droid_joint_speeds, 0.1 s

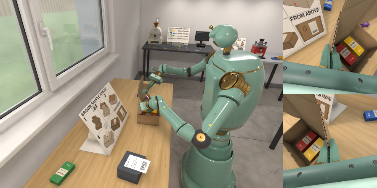R joints 38 44 -32 110 82 -64 4, 557 -164 174, 52 61 -59, 76 -65 0, 3. L joints 42 41 -37 109 79 -64 8, 560 131 175, 51 -62 -59, -77 -63 0, 3. Torso joints 287. Base. Camera 420 1069 785, 14 -87 -48, -99 -17 3

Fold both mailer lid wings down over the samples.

[-0.21, -0.17, 0.02, 0.44, -1.05, -0.28, 1.24, 0.95, -0.19, -0.20, 0.00, 0.38, -1.00, -0.36, 1.24, 0.95, 0.000, 0.000, 0.000, 0.00]
